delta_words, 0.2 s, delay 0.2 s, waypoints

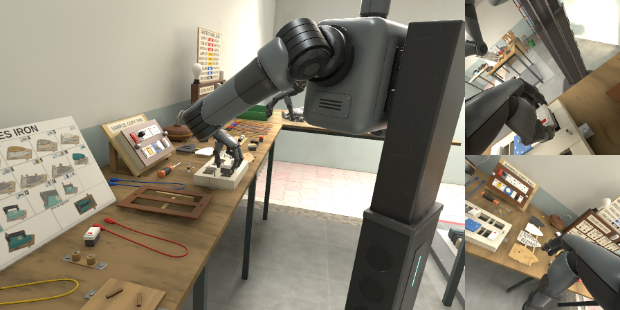R 227 232 1361, 1 100 -1, -88 2 47, 96, tips 17 -13 122, 29 106 123, 6 107 125, -18 107 121. L 0 380 1081, 0 100 -1, -97 0 26, 40, tips 17 -17 124, 26 -73 124, 6 -73 124, -14 -42 57. Base. Camera 463, 2 30 95, 100 -6 0

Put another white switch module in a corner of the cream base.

R right 0 ccw 1t500500500i500500500m500500500r500500500 L left 1 down 10 away 2 tipright 1 close 15t501482497i499510498m500509498r500500500 B500500500
